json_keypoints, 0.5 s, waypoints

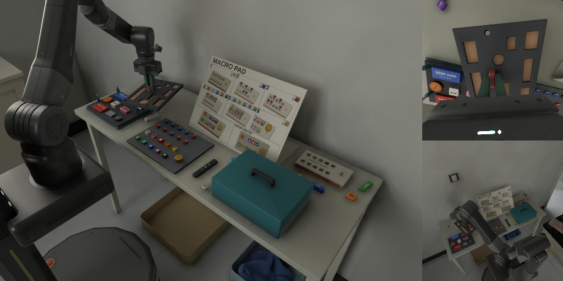R 579 191 105, 0 0 -100, 35 -94 0, 11. Base. Camera -122 -829 759, 57 54 -62, 68 -73 -1
{"arm": {"points": [579.9, 190.9, 224.9, 573.9, 205.4, 104.9, 584.9, 175.9, 105.0]}, "base": [0.0, 0.0, 0.000]}

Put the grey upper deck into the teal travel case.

{"arm": {"points": [545.2, 217.3, 228.8, 547.8, 227.3, 108.8, 542.7, 207.9, 108.8]}, "base": [0.0, 0.1, 0.000]}
